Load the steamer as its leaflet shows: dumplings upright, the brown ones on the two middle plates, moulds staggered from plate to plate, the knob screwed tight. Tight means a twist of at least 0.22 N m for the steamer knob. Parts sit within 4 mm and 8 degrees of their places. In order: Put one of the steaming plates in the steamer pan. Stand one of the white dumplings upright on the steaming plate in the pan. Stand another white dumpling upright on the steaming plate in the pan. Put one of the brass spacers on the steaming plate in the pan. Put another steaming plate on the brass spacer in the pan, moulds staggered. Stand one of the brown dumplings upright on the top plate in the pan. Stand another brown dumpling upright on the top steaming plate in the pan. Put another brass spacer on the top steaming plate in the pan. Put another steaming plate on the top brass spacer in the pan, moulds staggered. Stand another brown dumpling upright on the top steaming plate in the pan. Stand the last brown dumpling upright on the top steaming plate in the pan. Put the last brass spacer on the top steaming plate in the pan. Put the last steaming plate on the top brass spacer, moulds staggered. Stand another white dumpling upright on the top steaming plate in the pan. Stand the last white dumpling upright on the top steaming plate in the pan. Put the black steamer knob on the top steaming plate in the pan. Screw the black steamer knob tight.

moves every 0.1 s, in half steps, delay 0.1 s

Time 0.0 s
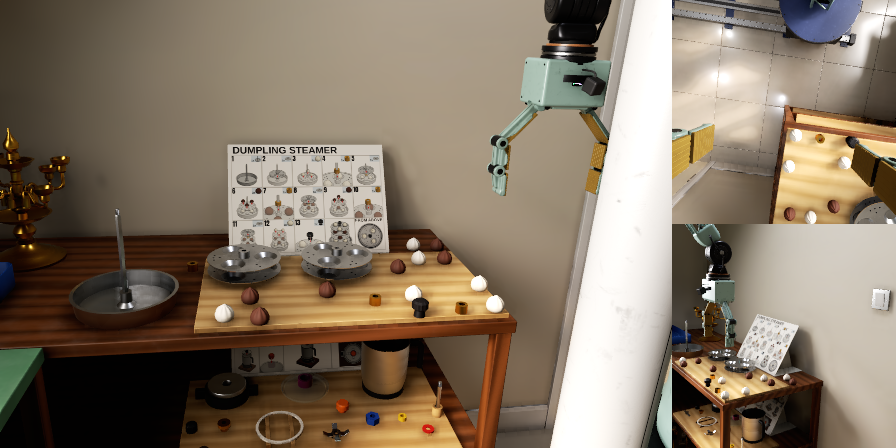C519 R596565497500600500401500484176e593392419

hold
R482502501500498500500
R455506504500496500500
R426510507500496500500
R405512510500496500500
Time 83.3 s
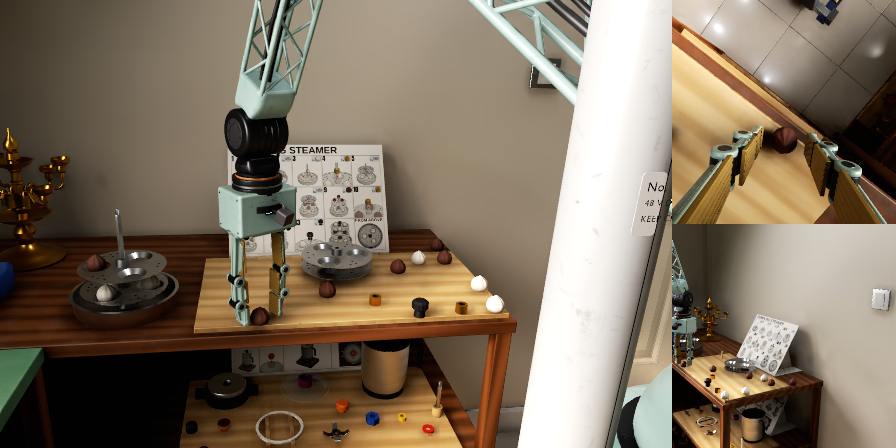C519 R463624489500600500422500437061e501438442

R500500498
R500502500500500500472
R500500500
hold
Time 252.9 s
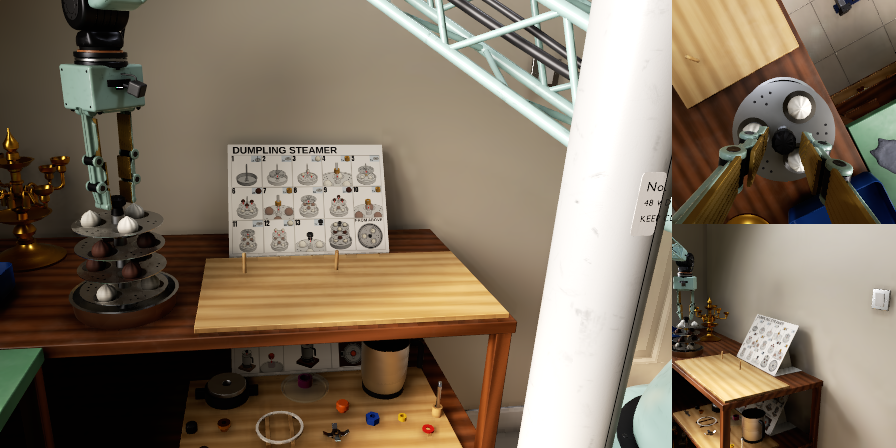C519 R392574507500600500460500408047e477454433

R500500500500422500500
R500500500500422500500
R500500500500422500500
R500500500500422500500
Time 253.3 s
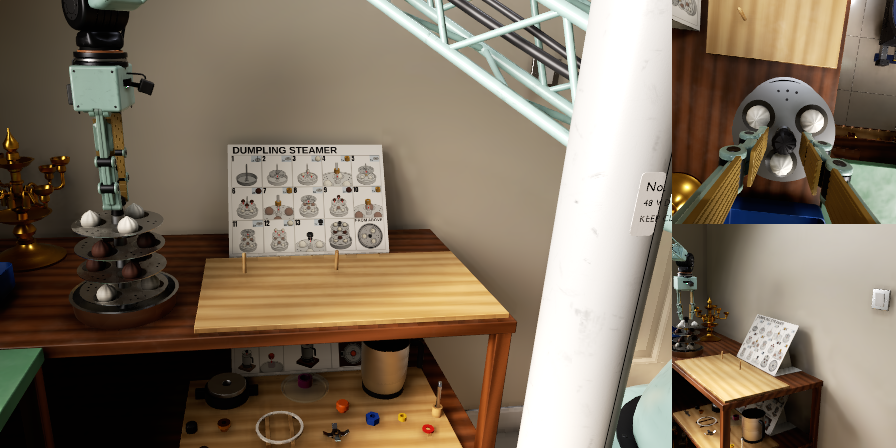C519 R392574507500600500528500404047e477454433

R500500500500422500500
R500500500500422500500
R500500500500422500500
R500500500500422500500
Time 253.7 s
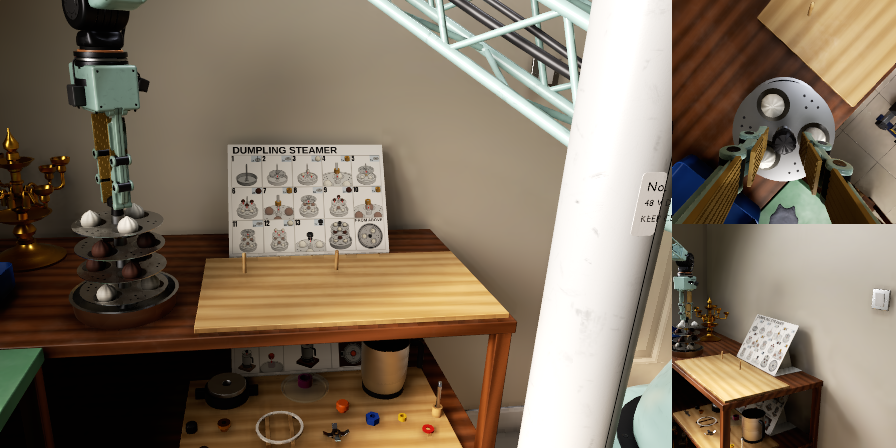C519 R392574507500600500578500437047e477454433

R500500500500422500500
R500500500500424500500
R500500500500424500500
R500500500500422500500
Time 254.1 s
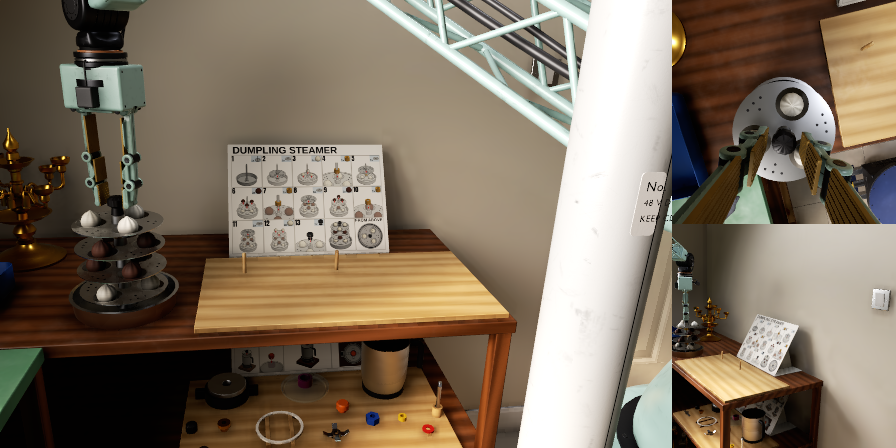C519 R392574507500600500599500486047e477454433

R500500500500422500500
R500500500500426500500
R500500500500442500500
R500500500500460500500
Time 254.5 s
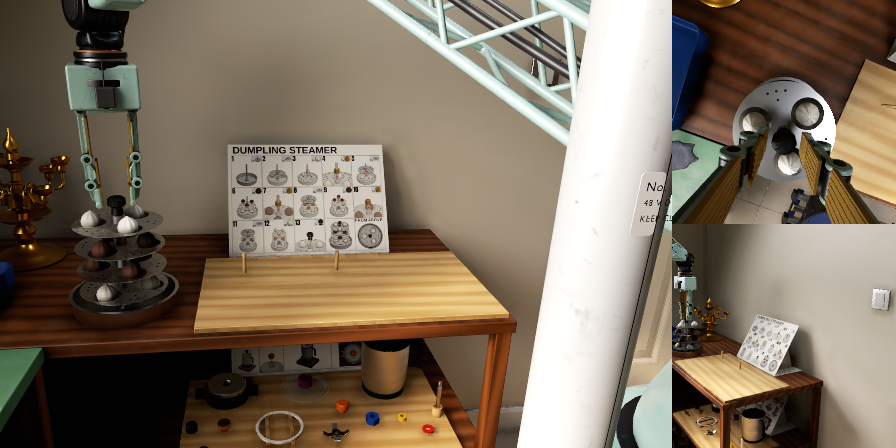C519 R392574507500600500587500549047e477454433

R500500500500480500500
hold
hold
R500500500500502500475
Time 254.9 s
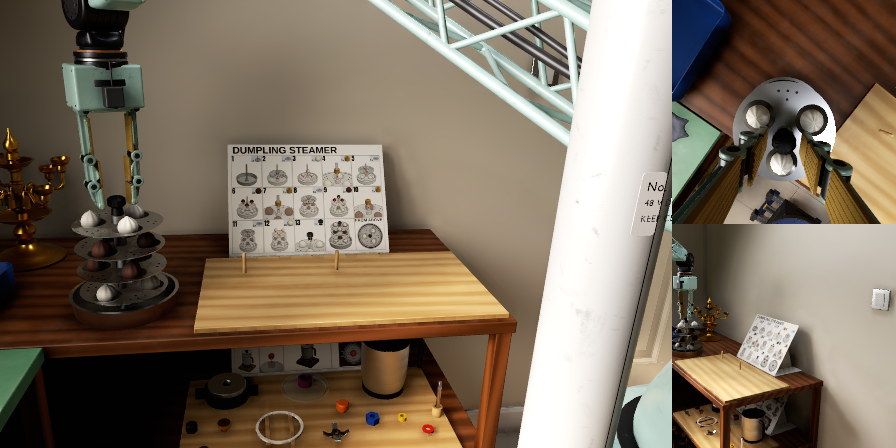C519 R392574507500600500580500560047e477454433

hold
hold
hold
hold
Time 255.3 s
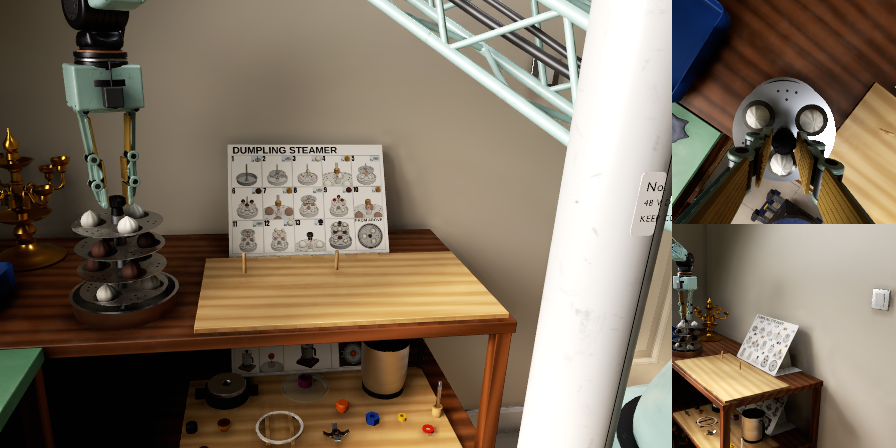C519 R392574507500600500580500560032e477454433

hold
R500500500500504500500
R500502500500518500500
R500504500500534500500
R500504500500556500500
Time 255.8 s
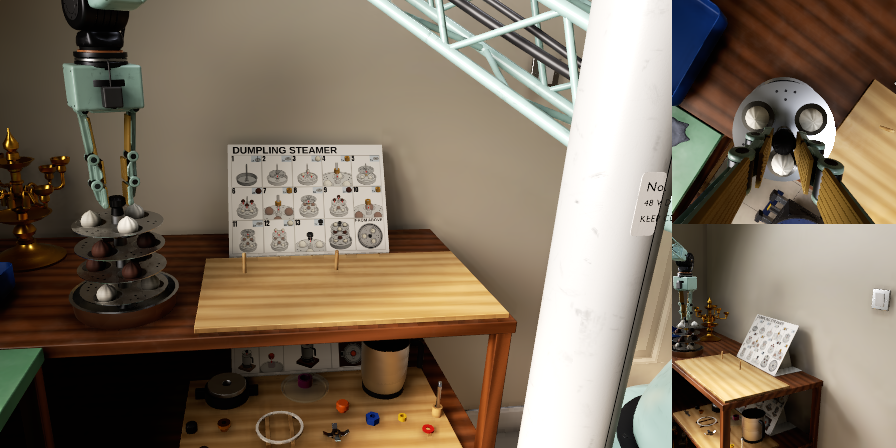C519 R392574507500600500584500555032e477454433

R500504500500572500500
R500504500500578500500
R500504500500578500500
R500504500500580500500
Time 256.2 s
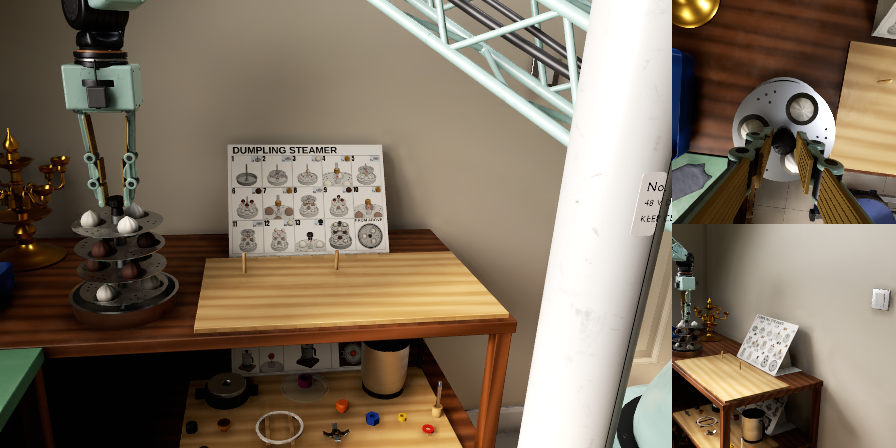C519 R392574507500600500600500507032e477454433

R500504500500580500500
R500504500500580500500
R500504500500578500500
R498504500500578500500
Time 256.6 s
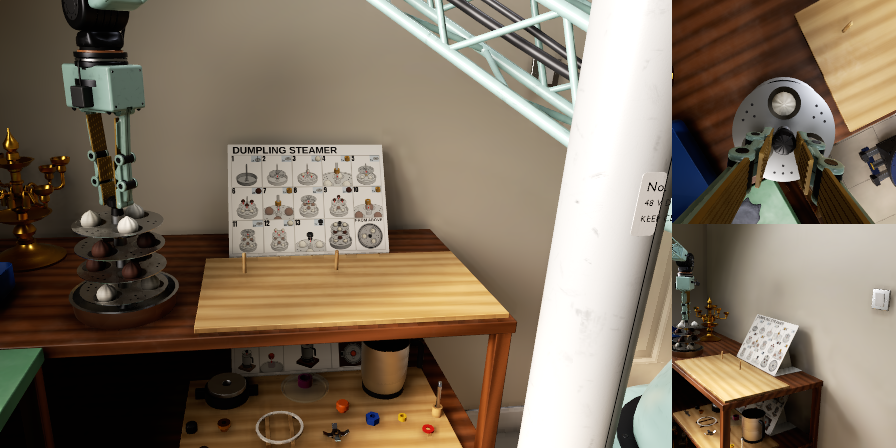C519 R392574507500600500581500442032e477454433

R498504500500580500500
R500504500500580500500
R500504500500580500500
R500504500500578500500
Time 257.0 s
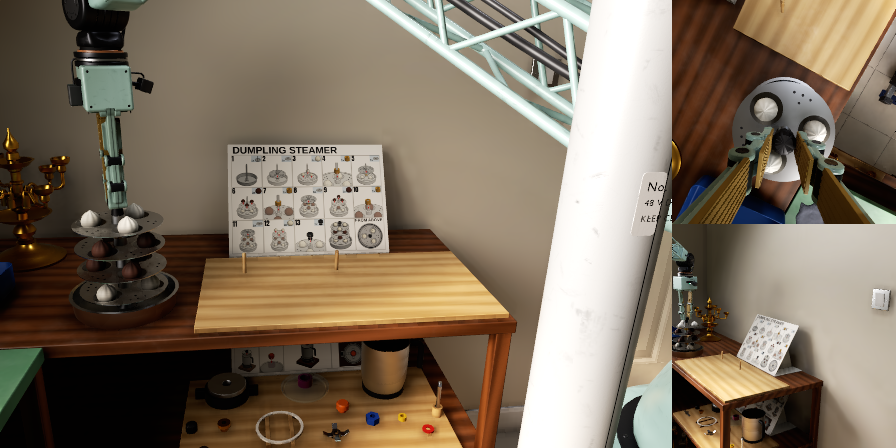C519 R392574507500600500540500408032e477454433

R498502500500578500500
R498502500500580500500
R498502500502580500500
R500502500500578500500
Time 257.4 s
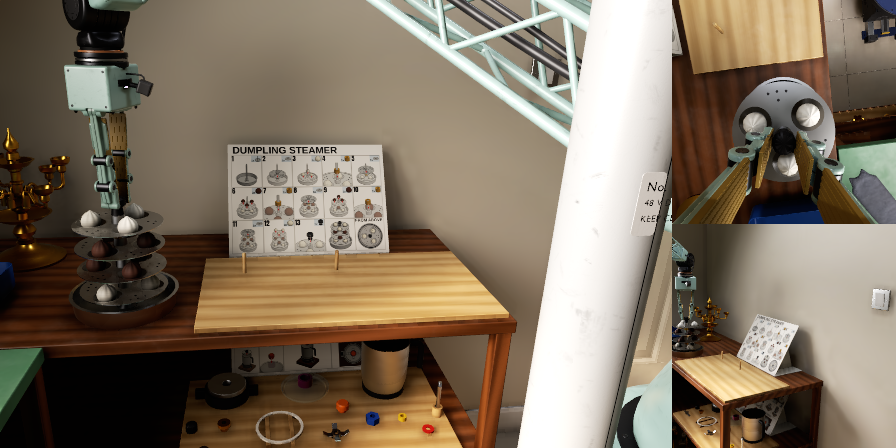C519 R392574507500600500473500404032e477454433

R500502500500578500500
R500502500500578500500
R498502500500578500500
R498502500500578500500
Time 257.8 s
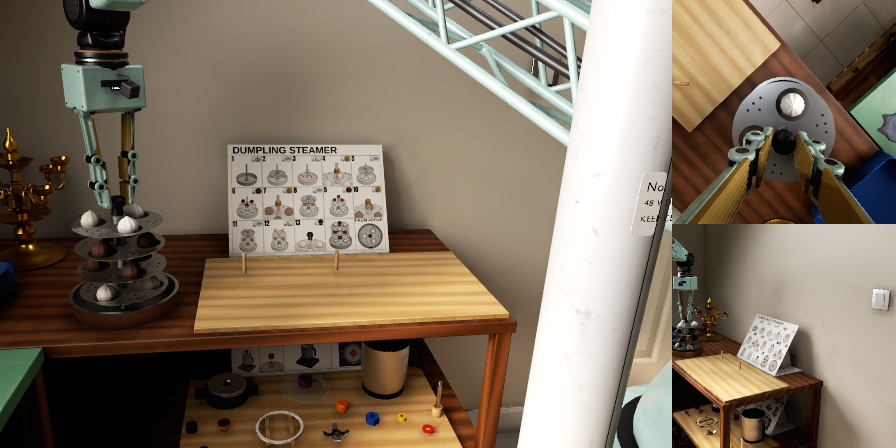C519 R392574507500600500428500431032e477454433

R498502500500578500500
R500502500500578500500
R500502500500578500500
R500502500500580500500
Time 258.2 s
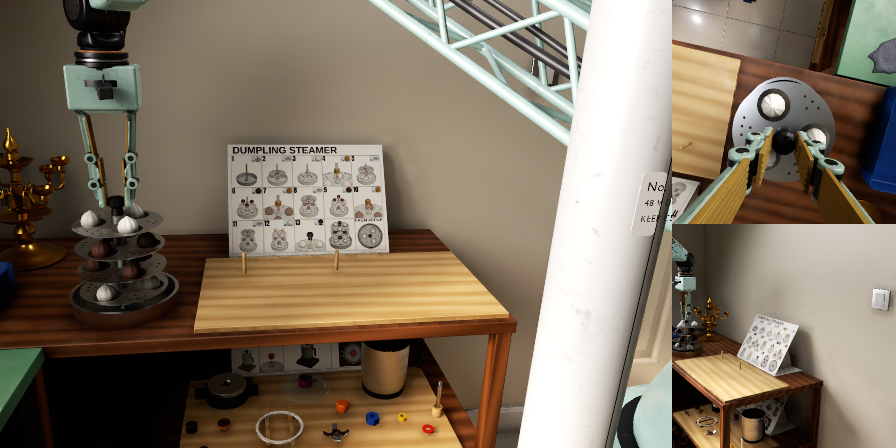C519 R392574507500600500401500485032e477454433

R498502500500578500500
R498502500500578500500
R500502500500578500500
R500502500500578500500
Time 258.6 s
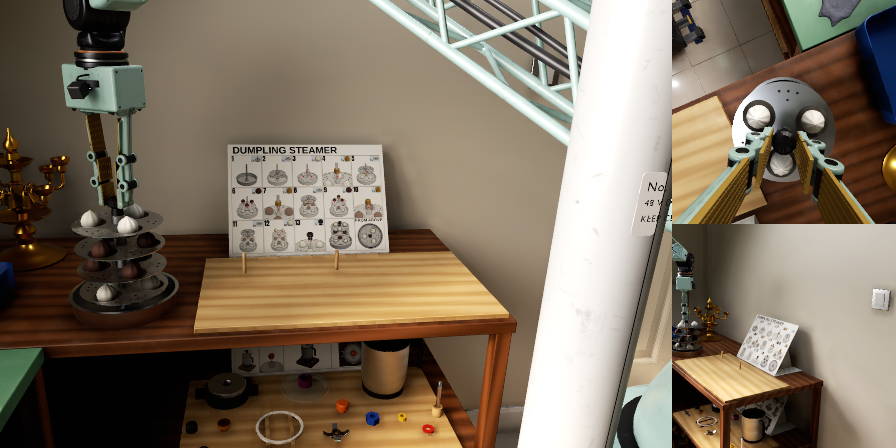C519 R392574507500600500414500551032e477453433

R500502500500578500500
R498502500500580500500
R500502500500580500500
R500502500500578500500
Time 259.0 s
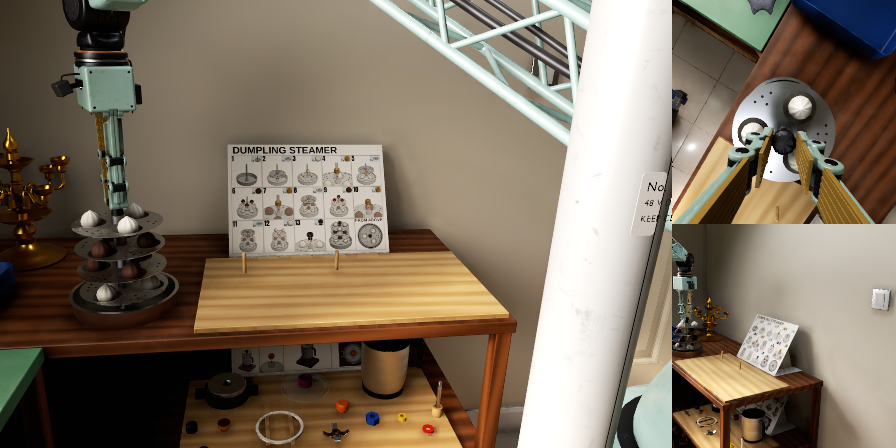C519 R392574507500600500453500588032e477453433

R500502500500576500500
R500502500500578500500
R500502500500578500500
R500502500500566500500
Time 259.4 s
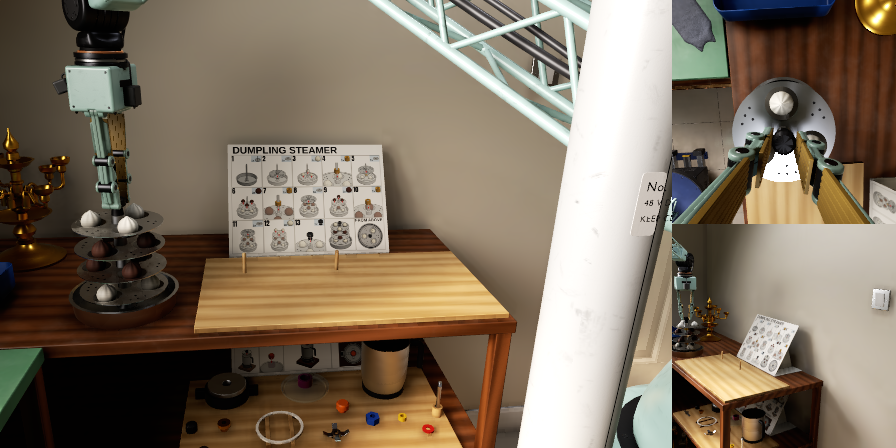C519 R392574507500600500512500599032e477454433

R500502500500548500500
R500502500500526500500
hold
R500502500500502500500
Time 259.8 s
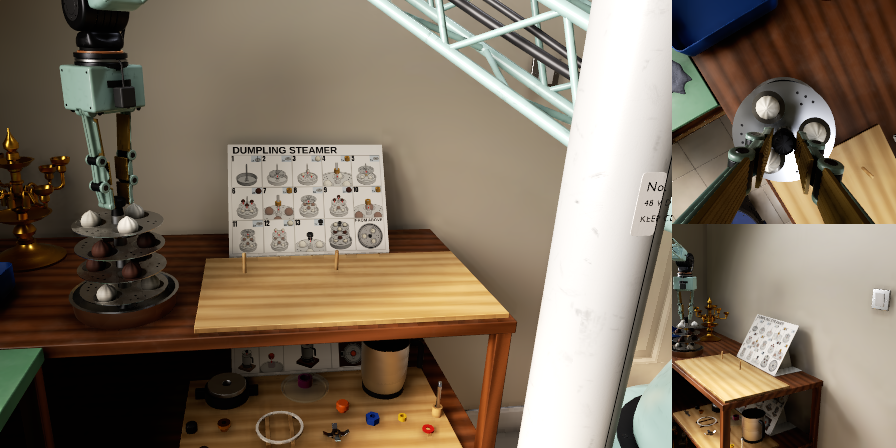C519 R392574507500600500548500588032e477454433

hold
hold
R500502500500498500515
R500502500500498500513
hold
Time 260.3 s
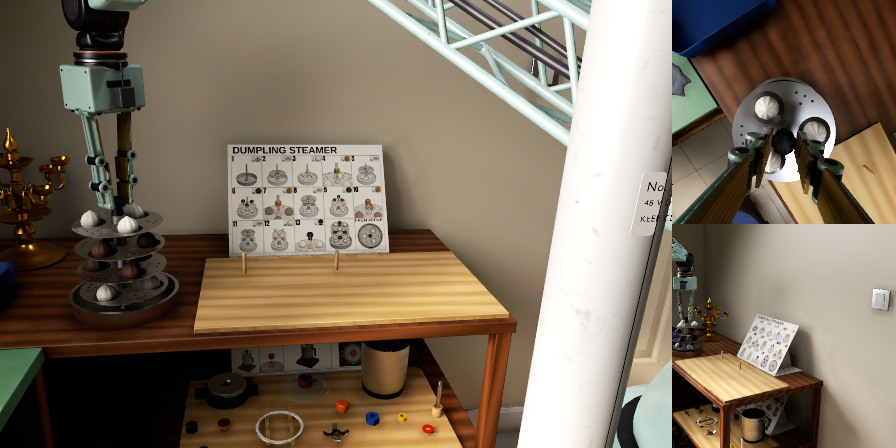C519 R392574507500600500549500587032e477454433

hold
hold
R500498500500488500500
R500498500500472500500
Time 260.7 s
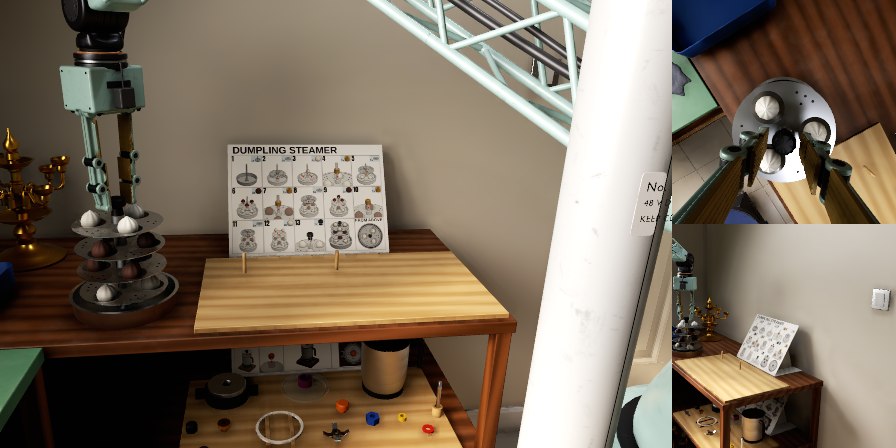C519 R392575507500600500547500588046e477454433

R500498500500452500500
R500500500500432500500
R500500500500422500500
R500500500500420500500
